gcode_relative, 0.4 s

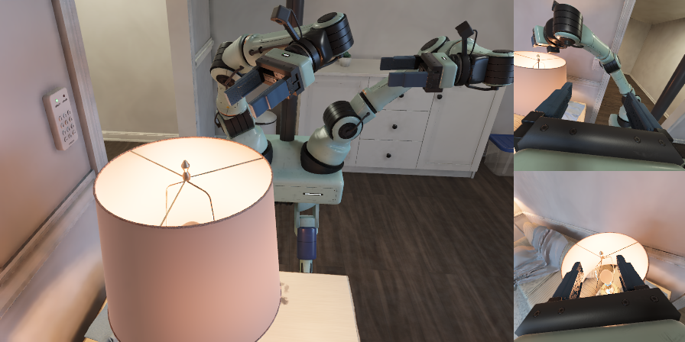R 506 -89 1290, 62 -69 -39, -74 -67 0, 60. L 271 208 1287, -4 -100 -7, -100 4 6, 94. Camera 1123 -27 1511, -86 -5 -50, -7 100 1

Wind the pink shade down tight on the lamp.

M2
